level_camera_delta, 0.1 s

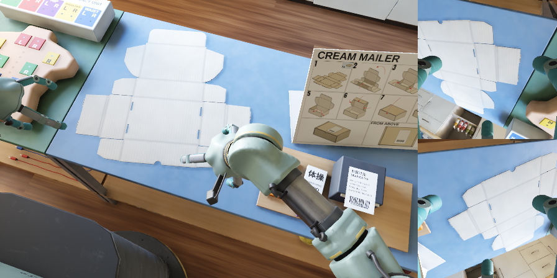R 17 701 261, -26 91 31, -55 -40 73, 122, tips 0 -69 147, 59 34 147, -59 34 147. L -400 713 384, 42 90 15, -83 44 -34, 122, tips 0 69 147, 60 -34 147, -60 -34 147. Base. Camera 921, 1 92 40, 100 -1 0

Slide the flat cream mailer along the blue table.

R495524543508476508484t500505500i490495500m510495500 L563538510505514485483t500495500i490506500m510506500 B500500500
